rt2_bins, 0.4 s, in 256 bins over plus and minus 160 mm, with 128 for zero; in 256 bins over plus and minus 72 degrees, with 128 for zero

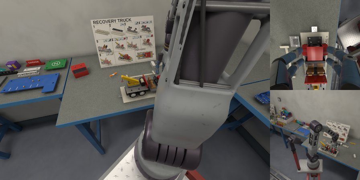R 509 -298 893, -1 0 -100, -86 51 1, 64, tips 18 -40 146, 18 40 146, -18 40 146, -18 -40 146. Base. Camera 299 134 1271, 48 -48 -73, -71 -70 0

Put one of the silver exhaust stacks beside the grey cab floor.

0 146 108 143 128 128 128 168 128 138 128 128 118 128 128 118 128 128 138 128 128 128 128
